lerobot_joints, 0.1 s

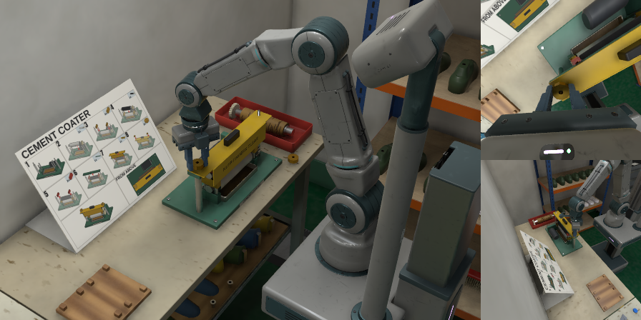R joints 3 14 12 114 -4 52 37, 483 57 183, 0 0 -100, -44 -90 0, 31. Torso joints 483. Base. Camera -352 1030 1208, 46 -64 -62, -81 -59 1
{"j1.pos": 3.1, "j2.pos": 14.3, "j3.pos": 12.3, "j4.pos": 114.1, "j5.pos": -3.7, "j6.pos": 52.1, "j7.pos": 37.3, "grip.pos": 28, "t1.pos": 483.0, "forward.pos": 0.0, "left.pos": 0.0, "turn_left.pos": 0.0}

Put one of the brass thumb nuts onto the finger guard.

{"j1.pos": -1.2, "j2.pos": 14.2, "j3.pos": 7.4, "j4.pos": 114.3, "j5.pos": -2.2, "j6.pos": 51.6, "j7.pos": 65.0, "grip.pos": 21, "t1.pos": 482.9, "forward.pos": 0.0, "left.pos": 0.0, "turn_left.pos": 0.0}
